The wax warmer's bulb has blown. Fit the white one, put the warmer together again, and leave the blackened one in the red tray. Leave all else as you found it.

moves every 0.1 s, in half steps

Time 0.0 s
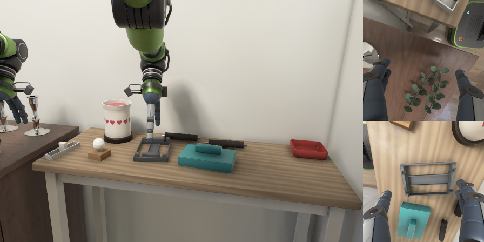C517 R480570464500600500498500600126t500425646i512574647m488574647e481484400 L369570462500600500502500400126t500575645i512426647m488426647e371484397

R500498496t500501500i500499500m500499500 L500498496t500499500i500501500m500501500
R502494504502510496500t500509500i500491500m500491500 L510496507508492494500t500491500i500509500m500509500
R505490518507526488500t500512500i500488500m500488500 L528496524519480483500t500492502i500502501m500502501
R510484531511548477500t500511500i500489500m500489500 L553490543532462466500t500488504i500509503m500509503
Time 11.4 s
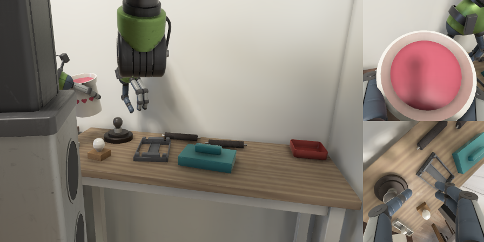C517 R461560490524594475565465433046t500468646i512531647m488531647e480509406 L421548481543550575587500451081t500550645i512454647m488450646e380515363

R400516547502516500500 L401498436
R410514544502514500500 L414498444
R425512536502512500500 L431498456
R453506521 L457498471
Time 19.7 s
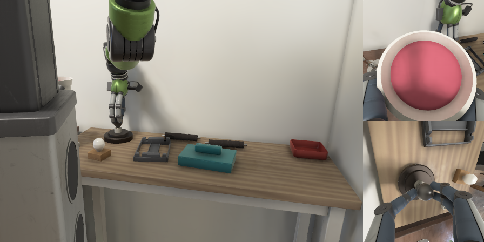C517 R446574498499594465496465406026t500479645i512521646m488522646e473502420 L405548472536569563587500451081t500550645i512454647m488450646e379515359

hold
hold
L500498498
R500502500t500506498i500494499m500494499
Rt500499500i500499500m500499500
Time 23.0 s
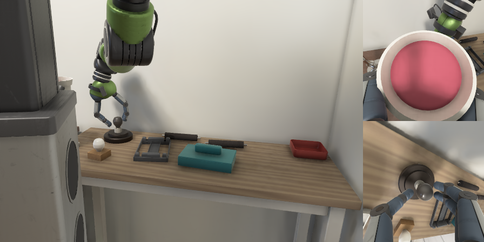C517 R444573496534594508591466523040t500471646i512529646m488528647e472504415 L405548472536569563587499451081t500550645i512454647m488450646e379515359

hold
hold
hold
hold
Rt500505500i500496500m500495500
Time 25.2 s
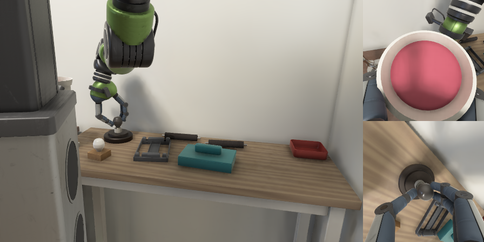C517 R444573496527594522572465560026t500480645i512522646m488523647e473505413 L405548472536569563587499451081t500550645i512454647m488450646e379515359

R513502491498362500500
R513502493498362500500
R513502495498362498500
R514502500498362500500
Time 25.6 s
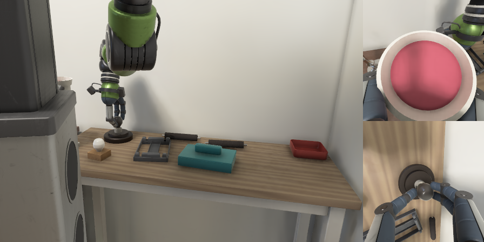C517 R445573495502594535506465594026t500480645i512522646m488523647e474507411 L405548471536569563587499451081t500550645i512454647m488450646e379515359

R514502502498362500500
R512502503500362500500
R511502505500362498500
R509502507500360498500
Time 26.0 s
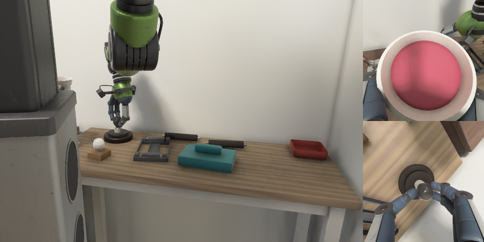C517 R446573495476594525436465568026t500480645i512522646m488523647e475507412 L405548471536569563587500451081t500550645i512454647m488450646e379515359

R507502509500360498500
R505502511500360498500
R503502510502362498500
R501502510502362498500
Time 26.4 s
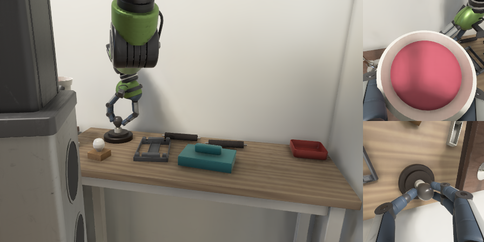C517 R447573496465594499406465499026t500480645i512522646m488523647e475505415 L405548471536569563587500451081t500550645i512454647m488450646e379515359

R497502510502362500500
R495502507502360500500
R493502507502360500500
R491502505502362498500
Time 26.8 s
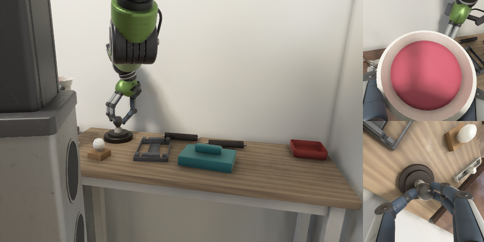C517 R447573497476594474437465431026t500480645i512522646m488523647e474503418 L405548472536569563587500451081t500550645i512454647m488450646e379515359

R492502503502374498500
R492502501502396500500
R494502499502428500500
R496502500502460502500
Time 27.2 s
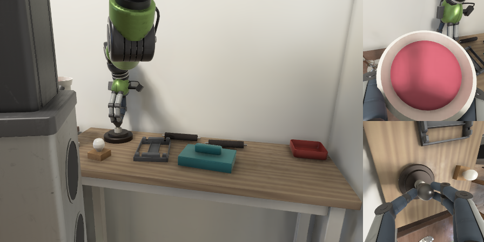C517 R446573498497594465491465407026t500480645i512522646m488523647e473502419 L405548471536569563587500451081t500550645i512454647m488450646e379515359

hold
R500502498
hold
hold
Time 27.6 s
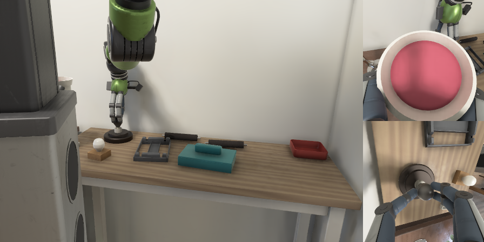C517 R446573498499594465498465406026t500480645i512522646m488523647e473502419 L405548471536569563587500451081t500550645i512454647m488450646e379515359

Rt500506498i500494498m500493498
Rt500499500i500499500m500499500
Rt500498500i500501500m500501500
Rt500497500i500502500m500502500
Rt500496500i500504500m500503500
Rt500494500i500505500m500505500
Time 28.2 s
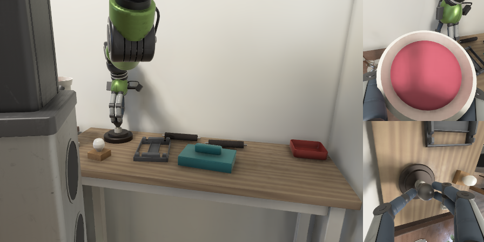C517 R446573498499594465498465406032t500477645i512526647m488526647e473502419 L405548472536569563587499451081t500550645i512454647m488450646e379515359

R500498498i500505500
Rt500496500i500502500
Ri500499500m500499500
R500496496
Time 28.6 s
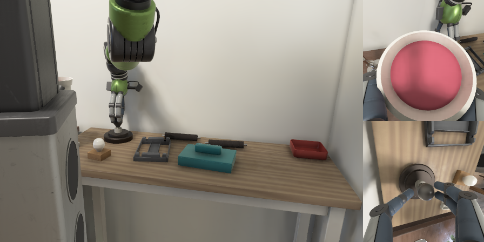C517 R446573498499594466498466406041t500471645i512529647m488529647e473503419 L405548472536569563587499451081t500550645i512454647m488450646e379515359

R500496496500512500500i500499500
R502496496500534500500
R506496497500566500500
R509498495500600500500
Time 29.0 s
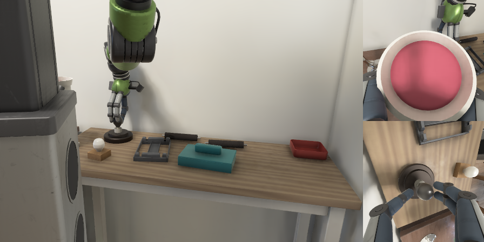C517 R446573498491594467476465409040t500471645i512528647m488528647e473503419 L405548472536569563587499451081t500550645i512454647m488450646e379515359

R511498493500622498500
R509498491500634498500
R509498491500636498500
R505498491500638500500
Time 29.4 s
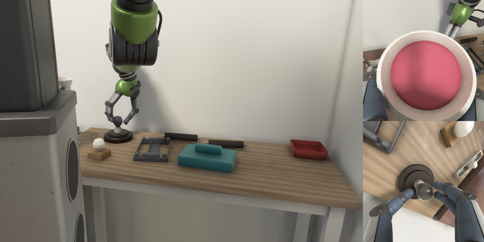C517 R447573497470594483419466453040t500471645i512528647m488528647e474504416 L405548472536569563587499451081t500550645i512454647m488450646e379515359

R505498491500638500500
R501500488500638500500
R499498488500636500500
R497498490500636500500
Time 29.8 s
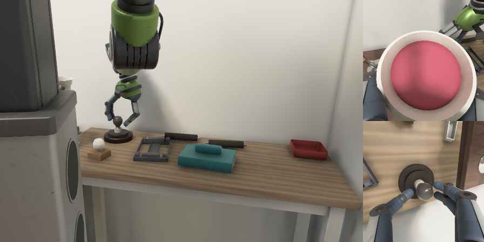C517 R447573496467594510410465527040t500471645i512528647m488528647e475506413 L405548472536569563587499451081t500550645i512454647m488450646e379515359

R497498490498636500500
R495498491498638500500
R493498493500638500500
R491498493500638500500
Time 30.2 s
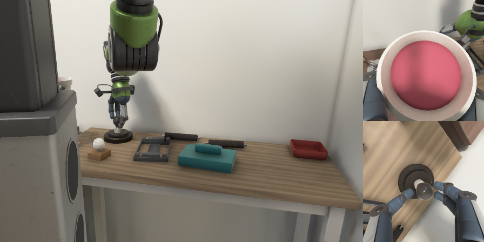C517 R446573495485594531459465584040t500471645i512528647m488528647e475507411 L405548472536569563587499451081t500550645i512454647m488450646e379515359

R493498495500638500500
R492498497498638500500
R492498499500638500500
R492498501500636500500
